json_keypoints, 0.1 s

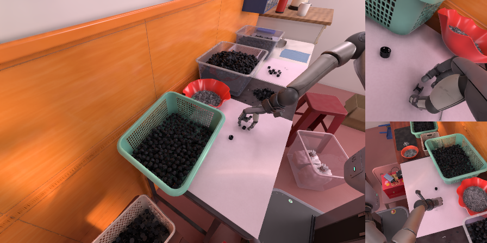R 462 -73 18, 0 36 -93, 100 -2 -1, 17, tips 13 19 104, 13 60 105, 5 37 62, -8 34 55. Camera 410 498 556, 40 -58 -71, -82 -57 0
{"arm": {"points": [461.9, -116.2, 130.0, 443.2, -73.1, 18.0, 480.5, -73.7, 17.8], "thumb": [12.9, 18.5, 104.1], "index": [12.7, 60.3, 105.2], "middle": [5.3, 36.5, 62.1], "ring": [-8.4, 33.8, 55.3]}}

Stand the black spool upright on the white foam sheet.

{"arm": {"points": [460.6, -138.6, 117.4, 443.2, -74.0, 16.1, 480.4, -74.6, 16.1], "thumb": [13.0, 18.4, 104.1], "index": [13.2, 59.5, 105.1], "middle": [5.3, 36.6, 62.2], "ring": [-8.4, 33.8, 55.4]}}
